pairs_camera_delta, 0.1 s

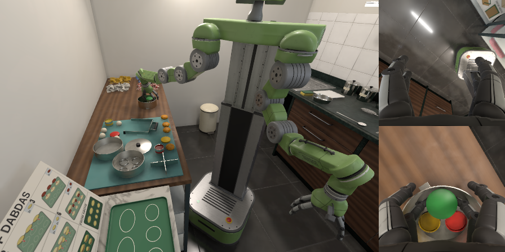R -335 -236 1581, 9 60 79, 94 20 -26, 102, tips 18 -59 147, 18 59 146, -18 30 147, -18 -30 147. L 450 338 655, -3 84 54, -82 -33 47, 126, tips 18 74 147, 18 -74 147, -18 -74 147, -18 74 147. Base. Camera 708, 3 -84 -54

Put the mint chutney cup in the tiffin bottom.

R: position x=+0 y=+1 z=+0 rotation rx=+0.1 ry=+0.0 rz=+0.1 grip=-1 thumb thumb_x=+0 thumb_y=-1 thumb_z=+0 index index_x=+0 index_y=+0 index_z=+0 middle middle_x=+0 middle_y=+15 middle_z=+0 ring ring_x=+0 ring_y=-15 ring_z=+0 | L: position x=+0 y=+0 z=+0 rotation rx=+0.1 ry=+0.0 rz=+0.0 | base forward=+0 left=+0 turn_left=+0.0
